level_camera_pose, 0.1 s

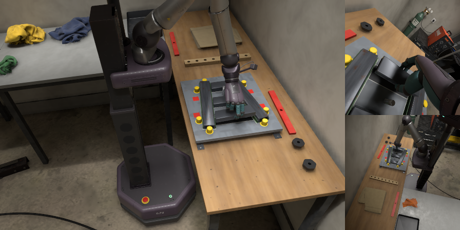R 234 866 898, -1 100 -1, 14 -1 -99, 45, tips 15 17 124, 24 76 125, 6 76 126, -10 43 56, -22 42 51. Base. Camera 1804, -4 70 72, 100 6 0
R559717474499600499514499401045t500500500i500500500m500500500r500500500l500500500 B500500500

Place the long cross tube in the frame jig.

R560716475495600497515498401029t503535490i498482496m500482494l501499501
